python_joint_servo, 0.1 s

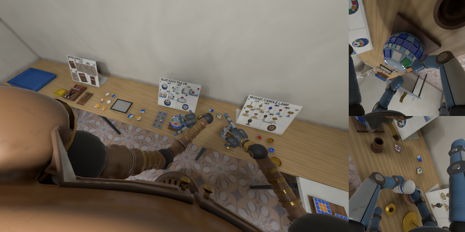R joints -74 -46 52 126 30 -45 97, 570 -229 255, 65 37 -67, 50 -87 0, 26, tips 0 -22 178, 127 0 173, -1 23 179, -116 0 177. L joints -45 19 19 72 -46 -101 100, 618 114 121, 11 66 -74, -19 -72 -67, 31, tips 0 26 163, 146 0 158, 0 -25 163, -146 0 157. Torso joints 609. Base. Head 18 57. Camera 102 16 1040, 51 17 -84, 31 -95 0
right.servo_j([-1.298, -0.810, 0.914, 2.200, 0.518, -0.783, 1.689])
right.gripper.move(0.026)
right.move_thumb(0.000, -0.022, 0.178)
right.move_index(0.127, 0.000, 0.173)
right.move_middle(-0.001, 0.023, 0.179)
right.move_ring(-0.116, 0.000, 0.177)
left.servo_j([-0.783, 0.328, 0.326, 1.254, -0.811, -1.768, 1.739])
left.gripper.move(0.031)
left.move_thumb(0.000, 0.026, 0.163)
left.move_index(0.146, 0.000, 0.158)
left.move_middle(0.000, -0.025, 0.163)
left.move_ring(-0.146, 0.000, 0.157)
torso.move(0.609)
base.move(0.000, 0.000, 0.000)
head.move(0.313, 0.999)

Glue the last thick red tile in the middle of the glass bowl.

right.servo_j([-1.299, -0.808, 0.914, 2.201, 0.516, -0.785, 1.690])
right.gripper.move(0.011)
right.move_thumb(0.000, -0.012, 0.173)
right.move_index(0.130, 0.000, 0.170)
right.move_middle(0.000, 0.009, 0.172)
right.move_ring(-0.115, 0.000, 0.177)
left.servo_j([-0.741, 0.264, 0.368, 1.428, -0.716, -1.785, 1.627])
left.move_thumb(0.000, 0.025, 0.163)
left.move_ring(-0.146, 0.000, 0.158)
head.move(0.311, 1.000)
